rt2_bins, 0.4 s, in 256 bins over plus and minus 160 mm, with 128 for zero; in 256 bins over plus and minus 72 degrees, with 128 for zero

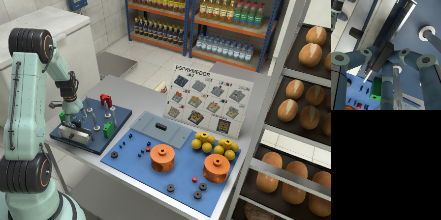R 368 243 113, -3 0 -100, 99 12 -3, 14, tips 0 -21 147, 9 8 143, -8 8 143. Base. Camera -236 -592 1022, 65 37 -66, 50 -87 1

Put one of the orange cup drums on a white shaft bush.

0 128 128 129 128 128 128 199 128 126 128 135 131 131 120 131 131 128 128 128
